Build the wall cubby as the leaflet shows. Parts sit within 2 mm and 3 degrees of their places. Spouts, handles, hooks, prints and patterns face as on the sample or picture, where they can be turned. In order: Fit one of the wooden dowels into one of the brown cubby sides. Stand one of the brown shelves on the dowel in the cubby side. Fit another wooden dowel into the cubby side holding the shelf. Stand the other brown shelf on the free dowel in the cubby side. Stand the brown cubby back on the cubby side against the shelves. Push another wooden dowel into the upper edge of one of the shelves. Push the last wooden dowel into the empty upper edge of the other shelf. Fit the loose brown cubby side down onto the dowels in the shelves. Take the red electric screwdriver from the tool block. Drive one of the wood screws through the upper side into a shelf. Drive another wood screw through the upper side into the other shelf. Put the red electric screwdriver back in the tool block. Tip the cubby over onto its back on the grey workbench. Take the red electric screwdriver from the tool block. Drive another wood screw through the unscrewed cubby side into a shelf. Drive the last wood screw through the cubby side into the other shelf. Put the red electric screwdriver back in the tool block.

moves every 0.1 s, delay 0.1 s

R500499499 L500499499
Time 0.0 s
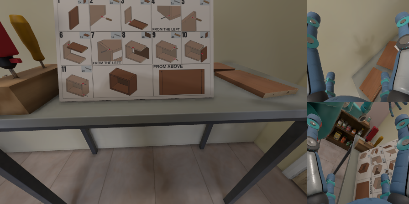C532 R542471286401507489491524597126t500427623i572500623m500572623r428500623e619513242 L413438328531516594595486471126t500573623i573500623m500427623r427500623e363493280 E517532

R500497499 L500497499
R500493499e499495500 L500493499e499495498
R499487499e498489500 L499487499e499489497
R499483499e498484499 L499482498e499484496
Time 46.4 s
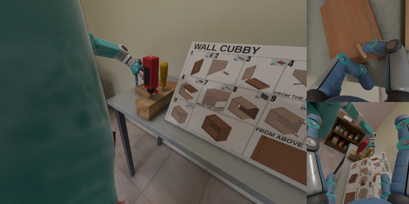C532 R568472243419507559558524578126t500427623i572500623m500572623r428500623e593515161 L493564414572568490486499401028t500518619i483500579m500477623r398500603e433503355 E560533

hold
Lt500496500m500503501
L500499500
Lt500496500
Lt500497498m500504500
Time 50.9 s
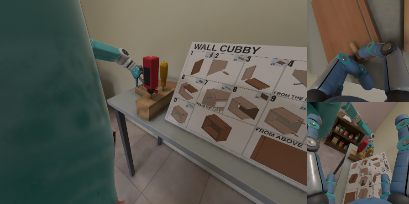C532 R568472243419507559558524578126t500427623i572500623m500572623r428500623e593515161 L494569414570571500487513402014t500511615i483500579m500483623r398500603e428505353 E560533

L501500499
L502501499m500502501
Lt500501502
L500501499t500500501m500502501
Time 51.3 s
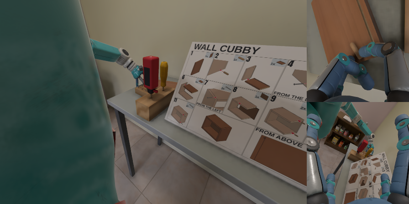C532 R568472243419507559558524578126t500427623i572500623m500572623r428500623e593515161 L494569414570571500487513402014t500512616i483500579m500484623r398500603e428505353 E560533

Lt500499499m500500501
Lt500500499m500498501
Lt500495501m500499501
Lm500501501
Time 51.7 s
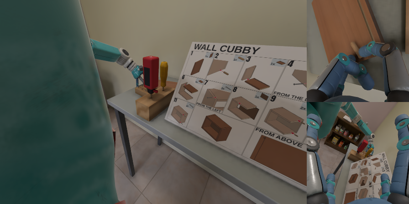C532 R568472243419507559558524578126t500427623i572500623m500572623r428500623e593515161 L494569414570571500487513402013t500511616i483500579m500485623r398500603e428505353 E560533

Lm500501500
Lt500494499
Lt500494499
Lt500494499
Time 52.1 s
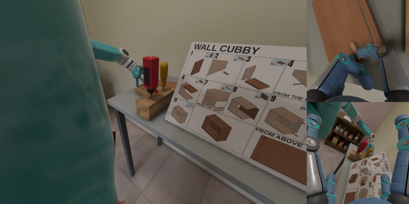C532 R568472243419507559558524578126t500427623i572500623m500572623r428500623e593515161 L494569414570571500487513402005t500505617i483500579m500486623r398500603e428505353 E560533

hold
Lt500497500
Lt500496499
Lt500495498
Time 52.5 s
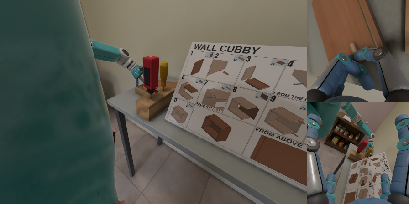C532 R568472243419507559558524578126t500427623i572500623m500572623r428500623e593515161 L494569414570571500487513402002t500501617i483500579m500486623r398500603e428505353 E560533

hold
Lt500496497
Lt500499498
Lt500501500
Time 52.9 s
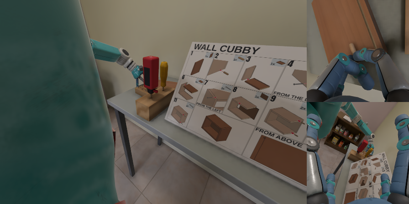C532 R568472243419507559558524578126t500427623i572500623m500572623r428500623e593515161 L494569414570571500487513402001t500499617i483500579m500485623r398500603e428505353 E560533

Lt500503501
Lt500504501
hold
Lt500501500
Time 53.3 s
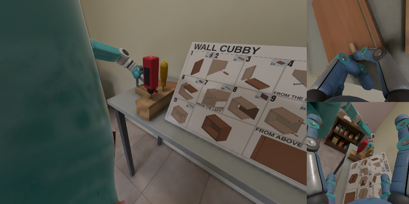C532 R568472243419507559558524578126t500427623i572500623m500572623r428500623e593515161 L494569414570571500487513402004t500502618i483500579m500485623r398500603e428505353 E560533

Lt500498499
Lt500498500
Lt500498500
Lt500498500
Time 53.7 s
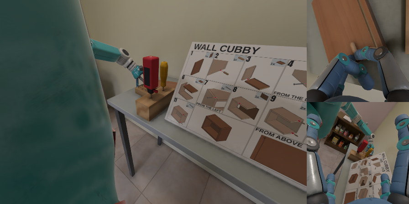C532 R568472243419507559558524578126t500427623i572500623m500572623r428500623e593515161 L494569414570571500487513402003t500502618i483500579m500486623r398500603e428505353 E560533

Lt500496498
Lt500495496
Lt500496497
Lt500497498
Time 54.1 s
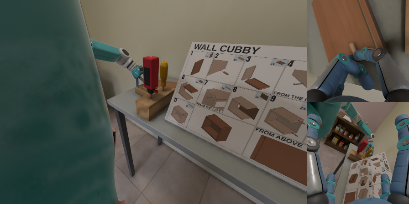C532 R568472243419507559558524578126t500427623i572500623m500572623r428500623e593515161 L494569414570571500487513402001t500500617i483500579m500485623r398500603e428505353 E560533

Lt500498498m500501500
Lt500500499
Lt500501499
L499499499
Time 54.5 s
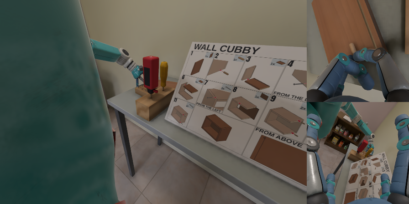C532 R568472243419507559558524578126t500427623i572500623m500572623r428500623e593515161 L494569414570571500487513402002t500500616i483500579m500485623r398500603e428505353 E560533

L499496499
L500494500t500499499
L500492500t500499501
L500492500
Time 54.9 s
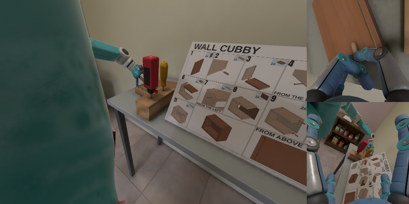C532 R568472243419507559558524578126t500427623i572500623m500572623r428500623e593515161 L494567414570571500487513402001t500500616i483500579m500485623r398500603e427504353 E560533

L499493500t500501502
hold
hold
hold
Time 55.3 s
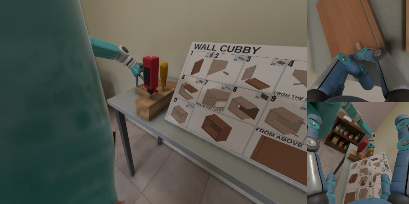C532 R568472243419507559558524578126t500427623i572500623m500572623r428500623e593515161 L494566414570571500487513402002t500501618i483500579m500486623r398500603e426503353 E560533

Lt500505501m500497500
hold
Lt500505501m500497500
Lt500505501m500498500
Lt500505501
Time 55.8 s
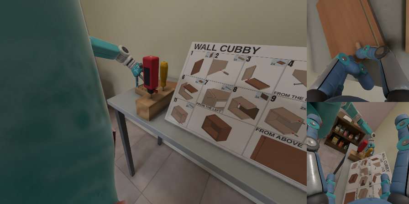C532 R568472243419507559558524578126t500427623i572500623m500572623r428500623e593515161 L494566414570571500487513402010t500507619i483500579m500483623r398500603e426503353 E560533

Lt500505501m500499500
Lt500505501
Lt500505501
Lt500505500
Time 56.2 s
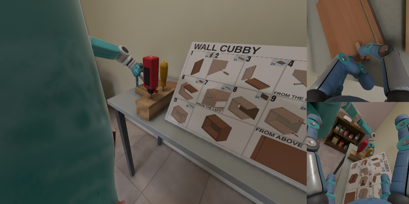C532 R568472243419507559558524578126t500427623i572500623m500572623r428500623e593515161 L494566414570571500487513402017t500513620i483500579m500482623r398500603e426503353 E560533

hold
Lt500501499
Lt500499499
Lm500503500
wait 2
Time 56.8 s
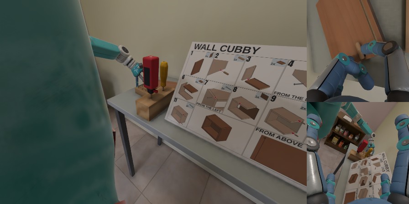C532 R568472243419507559558524578126t500427623i572500623m500572623r428500623e593515161 L494566414570571500487513402018t500515619i483500579m500484623r398500603e426503353 E560533

Lm500503500
Lm500503500
Lm500503500
hold
Lm500502500
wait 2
L500499500500501500500
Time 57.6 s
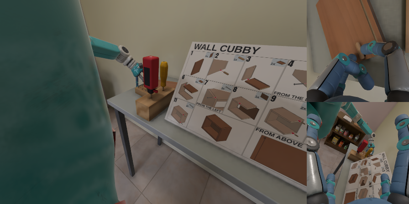C532 R568472243419507559558524578126t500427623i572500623m500572623r428500623e593515161 L494566414570571500487513402013t500515619i483500579m500488623r398500603e426503353 E560533

L500499501500503499500
L500499501499504499500
L501498501499503499500
L501498500500503500500
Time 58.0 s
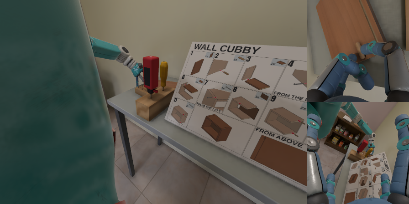C532 R568472243419507559558524578126t500427623i572500623m500572623r428500623e593515161 L494566414571571496483512402013t500515619i483500579m500488623r398500603e429504354 E560533

L500499500500504499500
L500499500500504499500
L501499500500503499500
L500498501500503500500
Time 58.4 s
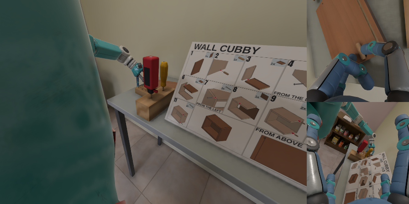C532 R568472243419507559558524578126t500427623i572500623m500572623r428500623e593515161 L495566414571570493478512403013t500515619i483500579m500488623r398500603e433505355 E560533

L499498501500503499500
L500499501500504499500
L500499501500504499500
hold
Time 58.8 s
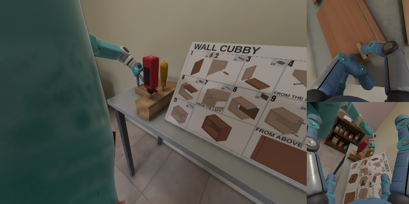C532 R568472243419507559558524578126t500427623i572500623m500572623r428500623e593515161 L495566415572569489473513405013t500515619i483500579m500488623r398500603e437505356 E560533

hold
L499499499
hold
hold
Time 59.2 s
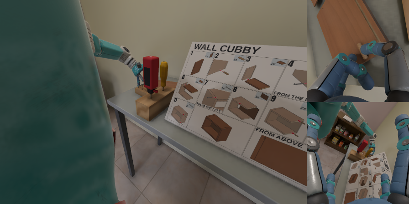C532 R568472243419507559558524578126t500427623i572500623m500572623r428500623e593515161 L495566415572569488472513405013t500515619i483500579m500488623r398500603e437505356 E560533

L500501500
L500504499
L500506499
L499505499
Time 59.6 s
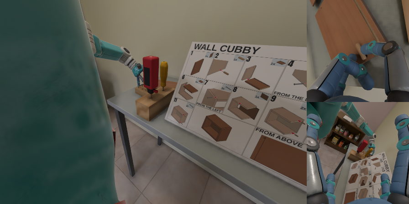C532 R568472243419507559558524578126t500427623i572500623m500572623r428500623e593515161 L495568415572569488472513405013t500515619i483500579m500488623r398500603e439506356 E560533

hold
L499500500
hold
hold
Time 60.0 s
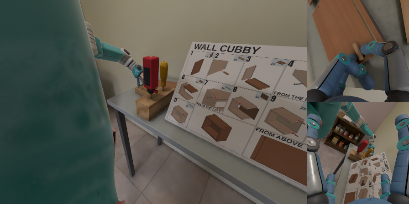C532 R568472243419507559558524578126t500427623i572500623m500572623r428500623e593515161 L495568415572569488472513405013t500515619i483500579m500489623r398500603e440507356 E560533

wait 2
L500500500
hold
Lm500499500
hold
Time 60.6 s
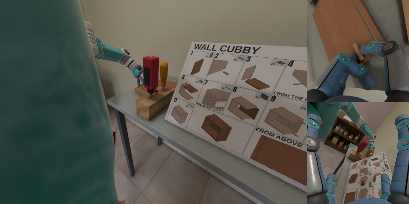C532 R568472243419507559558524578126t500427623i572500623m500572623r428500623e593515161 L495568415572569488472513405012t500515619i483500579m500489623r398500603e440507356 E560533

Lt500499498m500498500
L499499499t500496502m500508496
Lt500495501m500508496
hold
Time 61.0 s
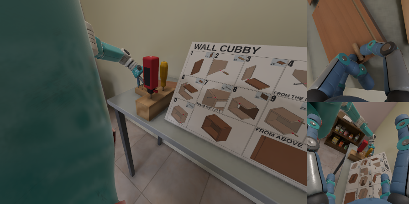C532 R568472243419507559558524578126t500427623i572500623m500572623r428500623e593515161 L495569415572569488472513405005t500511620i483500579m500493621r398500603e440507356 E560533

hold
Lm500503498
Lm500504497
Lm500505497
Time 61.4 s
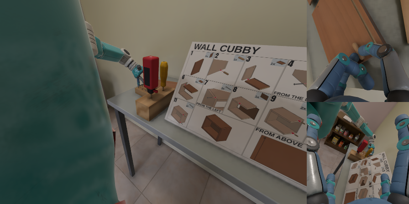C532 R568472243419507559558524578126t500427623i572500623m500572623r428500623e593515161 L495568415572569488472513405003t500510620i483500579m500494620r398500603e440507356 E560533

hold
hold
hold
L500497500m500503498
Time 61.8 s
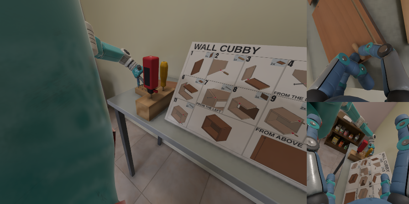C532 R568472243419507559558524578126t500427623i572500623m500572623r428500623e593515161 L495568415572569488472513405002t500510620i483500579m500495619r398500603e440507356 E560533

L500494500
L499492500
L499491499
hold
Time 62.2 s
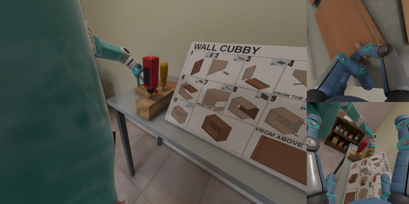C532 R568472243419507559558524578126t500427623i572500623m500572623r428500623e593515161 L495566415572569488472513405000t500510620i483500579m500497618r398500603e438506356 E560533

hold
hold
L502499500
L505500499
L504502499
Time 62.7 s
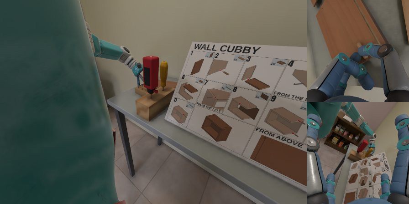C532 R568472243419507559558524578126t500427623i572500623m500572623r428500623e593515161 L496566415572569488472513405000t500510620i483500579m500497618r398500603e438506356 E560533

L503503499
L501503500
L500502500
L500501499
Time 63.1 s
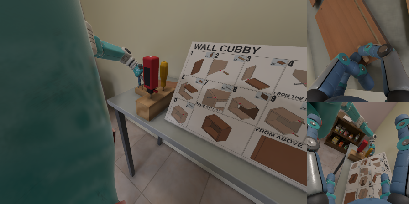C532 R568472243419507559558524578126t500427623i572500623m500572623r428500623e593515161 L497567415572569488472513405000t500510620i483500579m500497618r398500602e440506356 E560533

hold
Lt500499500m500502499
Lm500503498
Lm500504497
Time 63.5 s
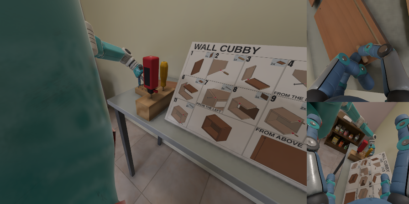C532 R568472243419507559558524578126t500427623i572500623m500572623r428500623e593515161 L497568415572569488472513405000t500510620i483500579m500497618r398500602e440507356 E560533

Lm500505497
L500500500
hold
L500501499
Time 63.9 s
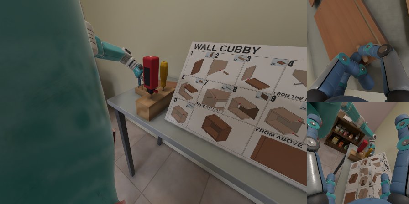C532 R568472243419507559558524578126t500427623i572500623m500572623r428500623e593515161 L497568415572569488472513405000t500510620i483500579m500498617r398500602e440507356 E560533

hold
hold
L498500500
L496500500
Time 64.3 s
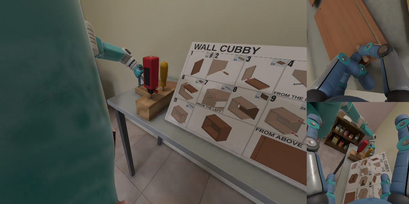C532 R568472243419507559558524578126t500427623i572500623m500572623r428500623e593515161 L497568415572569488472513405000t500510620i483500579m500498617r397500602e440507356 E560533

L496500501
L495500501
L495500501
L495500501
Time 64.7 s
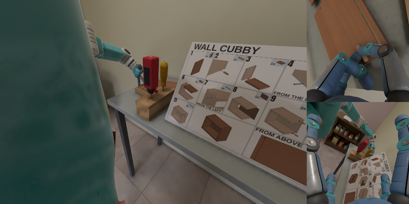C532 R568472243419507559558524578126t500427623i572500623m500572623r428500623e593515161 L495568415572569488472513405000t500510620i483500579m500498617r398500602e440507356 E560533

L495500501
L496500501
hold
L498500500
